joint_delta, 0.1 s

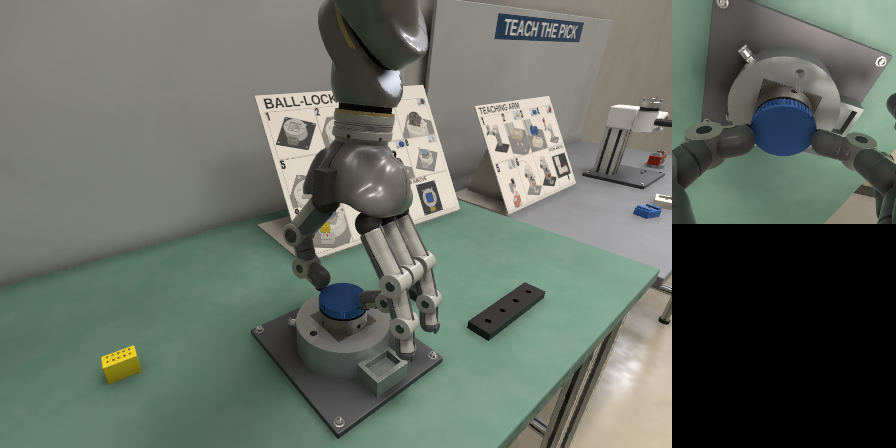R joints -40 45 -56 124 46 60 89, 484 -21 82, -3 14 -99, -96 -27 -1, 44, tips 0 -35 159, 30 95 176, 0 32 161, -30 95 176. Torso joints 783. Base. Camera 213 205 337, 71 -56 -43, -62 -79 1

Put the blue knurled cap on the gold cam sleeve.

R475519469519557509628485t500519490i500500500m500473486r500500500 B500500500
